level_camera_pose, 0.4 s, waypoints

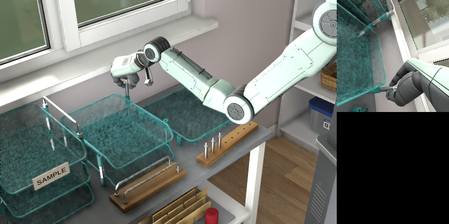R -179 849 1452, -1 88 48, -98 -10 17, 3, tips 21 39 148, 22 68 151, 8 53 80, -14 50 71. Base. Camera 1032, -1 56 83, 100 3 0
R455712613499588548402490517003t500500500i500500500m500500500r500500500 B500500500

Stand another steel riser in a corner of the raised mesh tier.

R455714613499588548402490517000t501504499i501495499m500500499
